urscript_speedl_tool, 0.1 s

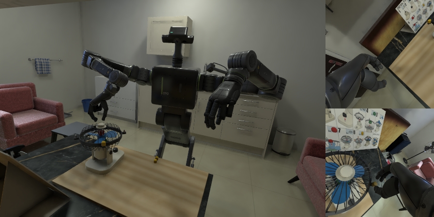R -299 300 799, 4 100 2, -98 5 -18, 20, tips 15 29 124, 24 64 125, 6 64 125, -10 41 62, -22 40 56. L 182 185 516, 0 100 0, 67 0 74, 36, tips 15 -21 125, 23 -72 125, 6 -72 126, -10 -40 66, -21 -39 59. Base. Camera 1267, 2 28 96, 100 -6 0

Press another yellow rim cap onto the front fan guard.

speedl(in_tool([-0.003, -0.006, -0.021, -0.01, 0.04, -0.09]), a=5) # right
rq_move(199) # right
set_thumb([-0.001, -0.016, 0.000]) # right
set_index([0.000, 0.021, 0.001]) # right
set_middle([0.007, 0.016, -0.003]) # right
set_ring([0.000, 0.000, 0.000]) # right
set_little([0.000, 0.000, 0.000]) # right
speedl(in_tool([0.000, 0.000, 0.000, 0.00, 0.00, 0.00]), a=5) # left
rq_move(160) # left
set_thumb([0.000, 0.000, 0.000]) # left
set_index([0.000, 0.000, 0.000]) # left
set_middle([0.000, 0.000, 0.000]) # left
set_ring([0.000, 0.000, 0.000]) # left
set_little([0.000, 0.000, 0.000]) # left
set_base([0.000, 0.000, 0.00])
